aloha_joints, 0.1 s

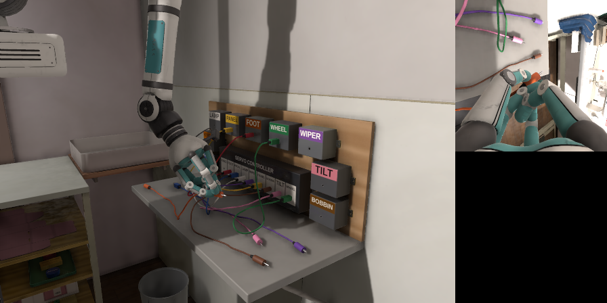R joints 8 61 128 47 -47 89, 440 -192 141, 31 -59 -75, -81 -58 12, 12, tips 0 -14 148, -20 6 98, 9 13 147, -6 11 145, 10 3 129. Torso joints 970. Base. Camera 85 -833 415, 51 83 -24, 85 -53 -2
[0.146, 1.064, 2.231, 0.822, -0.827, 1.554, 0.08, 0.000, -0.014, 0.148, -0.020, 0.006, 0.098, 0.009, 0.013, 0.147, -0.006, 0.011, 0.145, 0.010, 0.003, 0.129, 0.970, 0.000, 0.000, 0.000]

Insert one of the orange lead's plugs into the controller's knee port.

[0.026, 1.026, 2.330, 0.790, -0.868, 1.613, 0.00, 0.000, -0.007, 0.144, -0.020, 0.006, 0.099, 0.010, 0.013, 0.147, -0.003, 0.003, 0.141, 0.009, 0.003, 0.129, 0.970, 0.000, 0.000, 0.000]
